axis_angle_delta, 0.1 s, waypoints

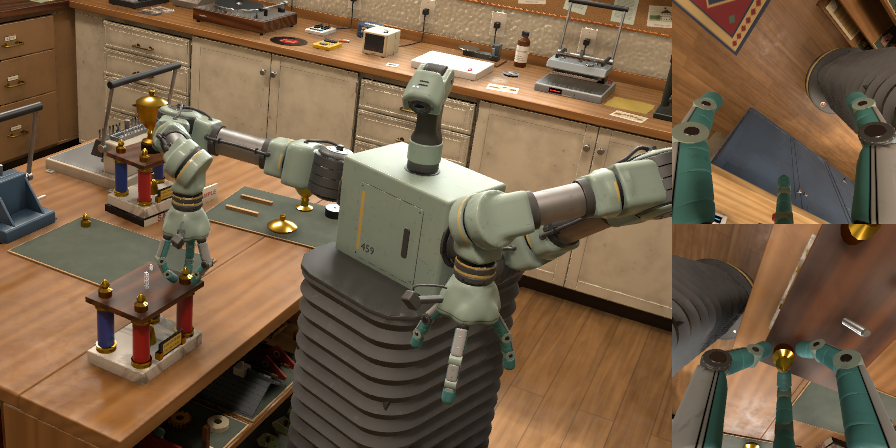R 358 -295 170, 0 0 -100, 25 -97 0, 32, tips 0 -24 146, 21 12 146, -21 12 146. L 327 364 302, 0 0 -100, 0 -100 0, 142, tips 0 82 147, 71 -41 147, -71 -41 147. Base. Camera 1268 1001 1019, -65 -64 -41, -73 68 9

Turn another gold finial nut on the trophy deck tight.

right position: 0.0 0.0 -0.2; rotation: 0.00 0.00 1.00 58.0; gripper: 2.3; thumb: 0.0 0.4 0.0; index: -0.4 -0.2 0.0; middle: 0.4 -0.2 0.0
left position: 0.0 0.0 0.0
base: 0.0 0.0 0.0
